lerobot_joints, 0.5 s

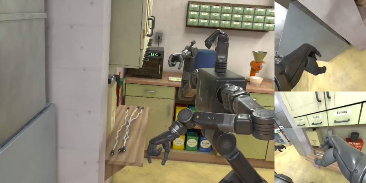R joints 1 54 92 132 128 -108 61, 158 -345 457, 23 77 -60, 97 -13 20, 26, tips 15 17 125, 15 73 125, 6 43 74, -10 40 66, -21 39 59. L joints 73 89 -83 130 43 -57 41, 405 388 182, 12 27 -96, -98 17 -7, 26, tips 15 -17 125, 15 -73 125, 6 -43 74, -10 -40 66, -22 -39 60. Torso joints 298. Base. Camera 690 1556 794, -15 -95 -25, -99 14 6
{"right_j1.pos": 1.0, "right_j2.pos": 53.8, "right_j3.pos": 91.8, "right_j4.pos": 131.7, "right_j5.pos": 127.6, "right_j6.pos": -108.2, "right_j7.pos": 61.2, "right_grip.pos": 27, "right_thumb_x.pos": 15.3, "right_thumb_y.pos": 17.2, "right_thumb_z.pos": 124.6, "right_index_x.pos": 15.5, "right_index_y.pos": 72.7, "right_index_z.pos": 125.4, "right_middle_x.pos": 6.0, "right_middle_y.pos": 43.4, "right_middle_z.pos": 74.0, "right_ring_x.pos": -9.7, "right_ring_y.pos": 39.9, "right_ring_z.pos": 66.1, "right_little_x.pos": -20.9, "right_little_y.pos": 39.4, "right_little_z.pos": 59.3, "left_j1.pos": 73.5, "left_j2.pos": 89.1, "left_j3.pos": -82.5, "left_j4.pos": 130.0, "left_j5.pos": 42.8, "left_j6.pos": -57.4, "left_j7.pos": 41.4, "left_grip.pos": 27, "left_thumb_x.pos": 15.3, "left_thumb_y.pos": -17.2, "left_thumb_z.pos": 124.6, "left_index_x.pos": 15.4, "left_index_y.pos": -72.7, "left_index_z.pos": 125.4, "left_middle_x.pos": 6.1, "left_middle_y.pos": -43.3, "left_middle_z.pos": 74.0, "left_ring_x.pos": -9.8, "left_ring_y.pos": -39.9, "left_ring_z.pos": 66.1, "left_little_x.pos": -21.6, "left_little_y.pos": -39.4, "left_little_z.pos": 60.0, "t1.pos": 297.6, "forward.pos": 0.0, "left.pos": 0.0, "turn_left.pos": 0.0}

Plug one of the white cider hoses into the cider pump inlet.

{"right_j1.pos": -22.6, "right_j2.pos": 39.4, "right_j3.pos": 88.4, "right_j4.pos": 134.2, "right_j5.pos": 114.0, "right_j6.pos": -101.4, "right_j7.pos": 28.5, "right_grip.pos": 13, "right_thumb_x.pos": 15.4, "right_thumb_y.pos": 28.6, "right_thumb_z.pos": 123.2, "right_index_x.pos": 15.5, "right_index_y.pos": 64.7, "right_index_z.pos": 124.0, "right_middle_x.pos": 6.1, "right_middle_y.pos": 43.3, "right_middle_z.pos": 75.0, "right_ring_x.pos": -9.7, "right_ring_y.pos": 40.9, "right_ring_z.pos": 66.1, "right_little_x.pos": -20.7, "right_little_y.pos": 39.4, "right_little_z.pos": 59.2, "left_j1.pos": 72.2, "left_j2.pos": 78.7, "left_j3.pos": -84.1, "left_j4.pos": 128.2, "left_j5.pos": 34.1, "left_j6.pos": -70.2, "left_j7.pos": 49.1, "left_grip.pos": 13, "left_thumb_x.pos": 15.3, "left_thumb_y.pos": -28.6, "left_thumb_z.pos": 123.2, "left_index_x.pos": 15.5, "left_index_y.pos": -64.7, "left_index_z.pos": 124.0, "left_middle_x.pos": 6.1, "left_middle_y.pos": -44.2, "left_middle_z.pos": 73.7, "left_ring_x.pos": -9.8, "left_ring_y.pos": -40.9, "left_ring_z.pos": 66.1, "left_little_x.pos": -20.6, "left_little_y.pos": -39.4, "left_little_z.pos": 60.0, "t1.pos": 296.4, "forward.pos": -0.1, "left.pos": 0.0, "turn_left.pos": 0.0}
